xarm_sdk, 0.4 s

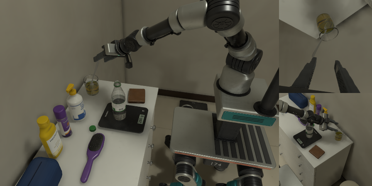R 682 6 218, 73 -32 -60, 61 70 37, 50. Camera 311 866 772, 15 -75 -65, -98 -20 1
arm.set_servo_cartesian([681.5, 6.5, 217.7, 148.4, 44.9, 115.4])
arm.set_gripper_position(330)

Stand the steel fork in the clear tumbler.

arm.set_servo_cartesian([655.4, 18.6, 289.2, 148.6, 45.0, 115.3])
